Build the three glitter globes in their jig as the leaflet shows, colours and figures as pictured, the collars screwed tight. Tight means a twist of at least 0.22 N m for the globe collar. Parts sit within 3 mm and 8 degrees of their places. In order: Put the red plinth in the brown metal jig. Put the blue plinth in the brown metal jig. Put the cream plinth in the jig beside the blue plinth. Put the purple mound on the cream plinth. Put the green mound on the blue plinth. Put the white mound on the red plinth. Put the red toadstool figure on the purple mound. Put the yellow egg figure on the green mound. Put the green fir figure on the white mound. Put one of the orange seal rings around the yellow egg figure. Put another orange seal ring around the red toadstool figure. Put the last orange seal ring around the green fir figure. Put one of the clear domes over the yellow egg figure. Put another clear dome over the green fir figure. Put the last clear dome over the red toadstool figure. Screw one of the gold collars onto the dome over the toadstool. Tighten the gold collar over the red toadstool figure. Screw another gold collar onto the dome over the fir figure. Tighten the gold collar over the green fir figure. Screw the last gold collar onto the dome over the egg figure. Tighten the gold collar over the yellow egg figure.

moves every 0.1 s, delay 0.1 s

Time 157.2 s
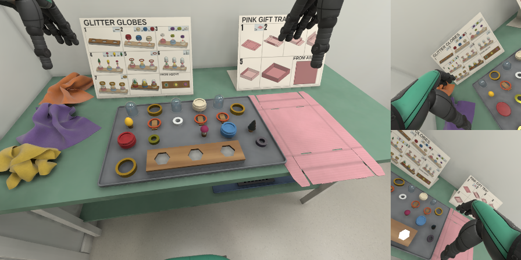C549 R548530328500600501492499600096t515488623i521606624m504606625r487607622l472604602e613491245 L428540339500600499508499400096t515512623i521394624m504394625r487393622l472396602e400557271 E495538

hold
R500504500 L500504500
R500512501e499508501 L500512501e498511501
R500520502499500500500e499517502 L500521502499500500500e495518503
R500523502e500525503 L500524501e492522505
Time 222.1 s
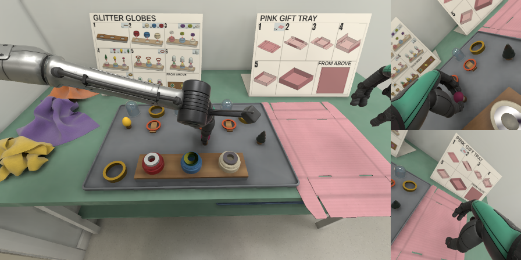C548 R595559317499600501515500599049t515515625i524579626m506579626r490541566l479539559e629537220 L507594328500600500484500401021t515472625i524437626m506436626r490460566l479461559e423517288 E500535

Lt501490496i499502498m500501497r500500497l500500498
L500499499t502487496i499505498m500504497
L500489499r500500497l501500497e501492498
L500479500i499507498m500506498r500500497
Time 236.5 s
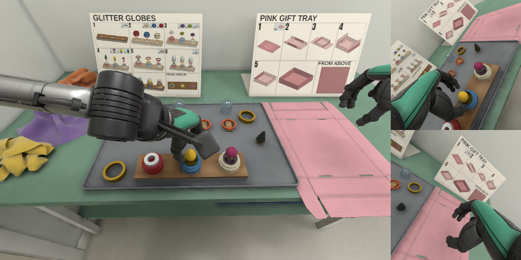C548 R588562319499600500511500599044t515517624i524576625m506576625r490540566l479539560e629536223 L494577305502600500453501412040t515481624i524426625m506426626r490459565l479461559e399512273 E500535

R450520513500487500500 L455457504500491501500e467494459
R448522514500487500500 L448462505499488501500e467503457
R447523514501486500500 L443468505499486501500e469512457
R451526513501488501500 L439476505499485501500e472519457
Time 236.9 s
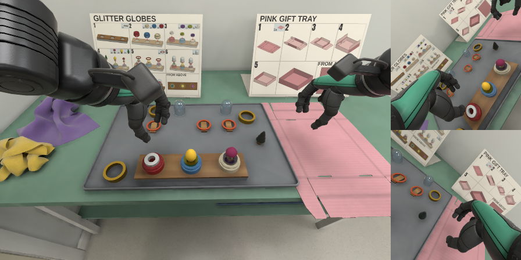C548 R568570324500600500494500600044t515517624i524576625m506576625r490540566l479539560e627529235 L476561307502600500465501406040t515481624i524426625m506426626r490459565l479461559e386511257 E500535

R457527511500491501500 L437482506500485501500e477522458
R468525508500494501500 L435487506500484501500
R481521505 L434491506499483501500
R491514502 L434494505499483502500
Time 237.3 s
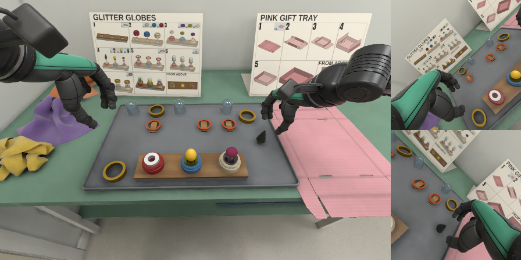C548 R553580328499600499482500598044t515517624i524576625m506576625r490540566l479539560e623525248 L450553309502600501486501401040t515481624i524426625m506426626r490459565l479461559e376519239 E500535

R497507501 L434497505499483502500
L434500506499484502500
L433502506499486501500
L435506506500489501500
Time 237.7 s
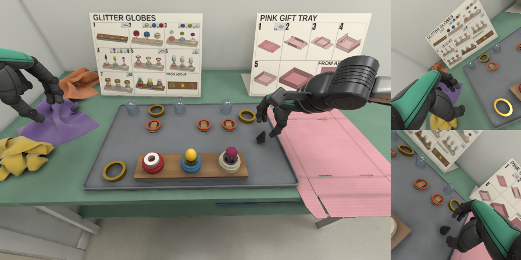C548 R551583329499600500482500598044t515517624i524576625m506576625r490540566l479539560e622525251 L424553311501600500508500400040t515481624i524426625m506426626r490459565l479461559e372531227 E500535

L439510505500492501500
L453515504500495501500e502518483
L471517502
L487514501
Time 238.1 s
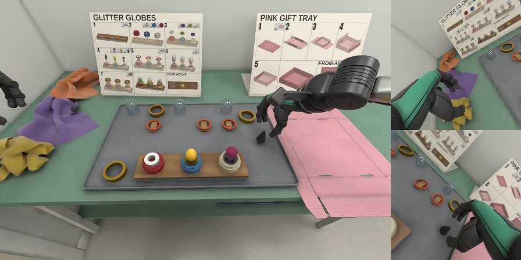C548 R551583329499600500482500598044t515517624i524576625m506576625r490540566l479539560e622525251 L402557312501600500518499402040t515481624i524426625m506426626r490459565l479461559e372538217 E500535

L495508500
L499502500500500501500
hold
hold
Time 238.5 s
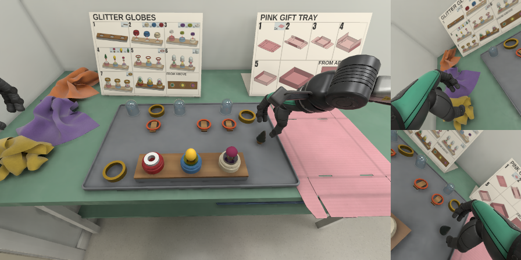C548 R551583329499600500482500598044t515517624i524576625m506576625r490540566l479539560e622525251 L400560313500600500518500402040t515481624i524426625m506426626r490459565l479461559e372541215 E500535

R500508499
R499517499500499499500
R499523499
R500523500e499502504
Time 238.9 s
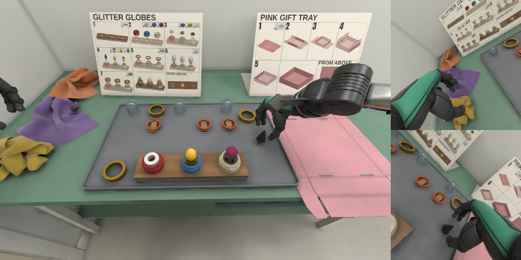C548 R551587329500600500481500598044t515517624i524576625m506576625r490540566l479539560e622526251 L400560313500600499518500402040t515481624i524426625m506426626r490459565l479461559e372541215 E500535

R500520500
R500514500
R500507500
R500503499
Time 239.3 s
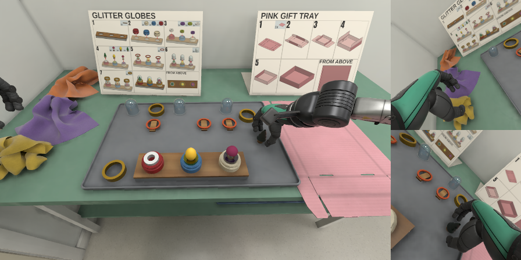C548 R551594328500600500481500598044t515517624i524576625m506576625r490540566l479539560e621526252 L400559312500600499518500402040t515481624i524426625m506426626r490459565l479461559e372541215 E500535

hold
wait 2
Rt500505500i500496500m500495500
hold
Ri500496500
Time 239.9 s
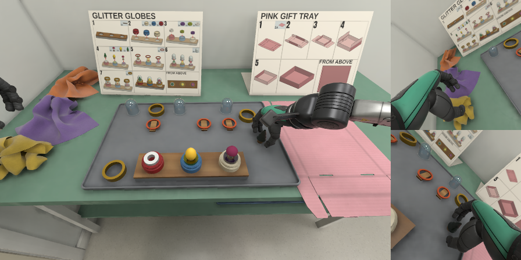C548 R551594328500600500481500598042t515518624i524576625m506575625r490540566l479539560e621526253 L400559312500600499518500402040t515481624i524426625m506426626r490459565l479461559e372541215 E500535

Rt500504500i500496500m500496500
Rm500496500
Rt500503500i500496500m500496500
Rt500503500i500497500m500496500
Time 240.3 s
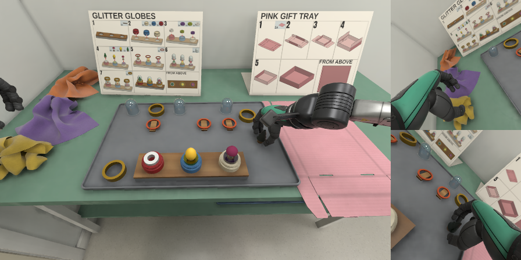C548 R551594328500600500481500598031t515524624i524570625m506569625r490540566l479539560e621526253 L400559312500600499518500402040t515481624i524426625m506426626r490459565l479461559e372541215 E500535

Rt500504500i500497500m500496500
Ri500497500m500496500
Rt500504500i500497500m500496500
Rt500504500i500497500m500496500
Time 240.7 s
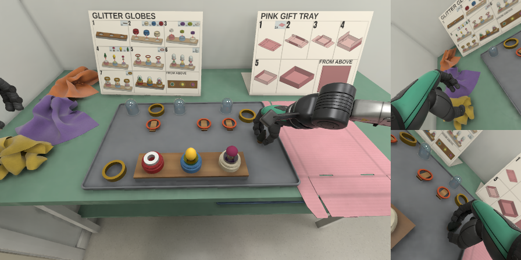C548 R551594328500600500481500598023t515527624i524566625m506564625r490540566l479539560e621526253 L400559312500600499518500402040t515481624i524426625m506426626r490459565l479461559e372541215 E500535

Rt500504500i500497500m500495500
Rt499499500i500497500m501500500
Ri500496501
R500494500
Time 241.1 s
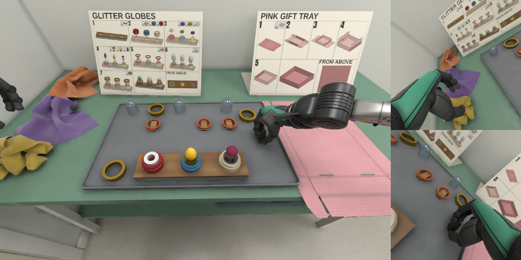C548 R551594328500600500481500598018t515529625i524563625m506561626r490540566l479539560e621526253 L400559312500600499518500402040t515481624i524426625m506426626r490459565l479461559e372541215 E500535

R500484500t500503500i500501500m500498500
R500477500t501508499i499499499m499496499r500501499l500500499
R500475500i499498499m499496499r500500497l501500497
R500481500t500507498m500495498
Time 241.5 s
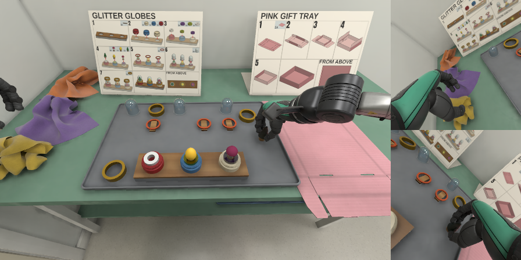C548 R551589328500600500481500598017t515529625i524562625m507562626r490540566l479539560e622525252 L400559312500600499518500402040t515481624i524426625m506426626r490459565l479461559e372541215 E500535

Rt500508498i500496499m500494498r500500497
R500498500r500500497l501500497
hold
Rr500500497
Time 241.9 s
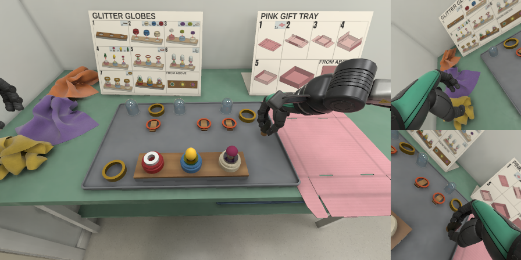C548 R551584328500600500481500598015t515530624i524561625m506561626r490540561l479539556e622524251 L400559312500600499518500402040t515481624i524426625m506426626r490459565l479461559e372541215 E500535

R499498500r500500497l500500498
R494491498501501500500
R485482495501502500500
R468478490501504500500r500501499l500501499
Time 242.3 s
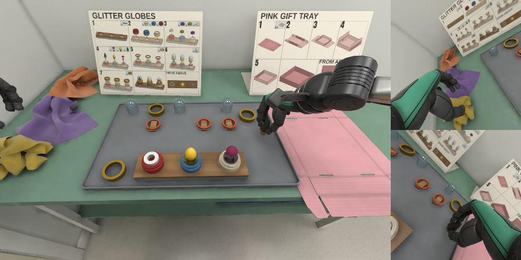C548 R549582328500600501482499598015t515530624i524561625m506561626r491540559l479539553e621524251 L400559312500600499518500402040t515481624i524426625m506426626r490459565l479461559e372541215 E500535

R451479485501506499500e477477533
R440483482501508499500t500509498m500494498l500501499e465471543
R436485481501509499500t500511497i499496499m500493497r499501499l500501499
R436488480501509500500t500512497
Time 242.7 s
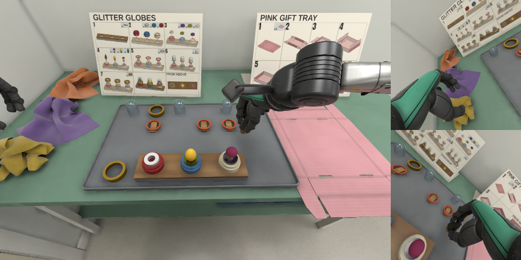C548 R530575322501600502491498600015t515531624i524561625m507561626r491540558l479540552e613517263 L400560313500600500518500402040t515481624i524426625m506426626r490459565l479461559e372541215 E500535

R436488480501509500500m499492497l500501499
R435489480501509499500r500501499l500501499
R435489480501509499500e426481531
R434490479501509499500e424484523
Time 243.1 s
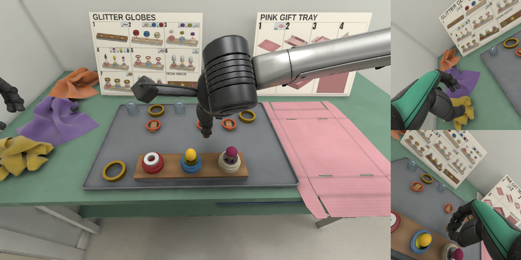C548 R503570314502600504504496600015t515531624i524561625m506561626r490541557l478542551e589507280 L400560312499600499518500402040t515481624i524426625m506426626r490459565l479461559e372541215 E500535

R436494480501508500500t500511497m500492496r500502499e424490515
R441507481501506500500e430499510
R451520485500504500500
R469526490500502500500
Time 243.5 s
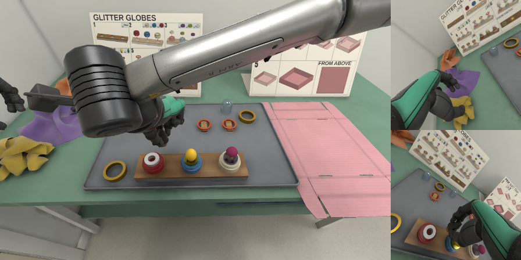C548 R479571307504600504514495599015t515531624i524561625m506561626r490543556l478542551e559503288 L400560313500600499518500402040t515481624i524426625m506426626r490459565l479461559e372541215 E500535

R486524496
R498515499
R501505500500500501500
hold
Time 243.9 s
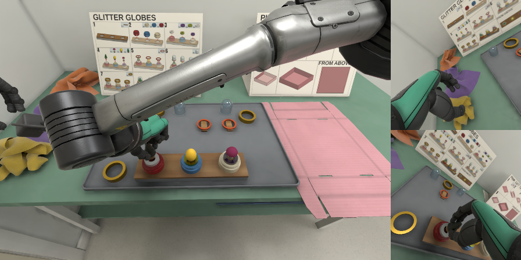C548 R473579305504600504516495599015t515531624i524561625m506561626r490543556l478542551e548508289 L400560313500600499518500402040t515481624i524426625m506426626r490459565l479461559e372541215 E500535

hold
R498502499501500498500
R498505499502500496500e490507502
R498506499e492512503
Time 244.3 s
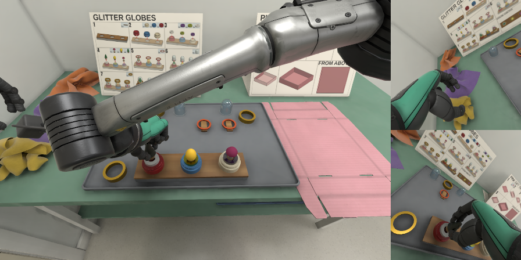C548 R473579305505600505516494599015t515531624i524561625m506561626r490543556l478542551e548508289 L400560313500600499518500402040t515481624i524426625m506426626r490459565l479461559e372541215 E500535

R499507499e498513504
R500508500e500513504
R500509500e500514504
R501507499
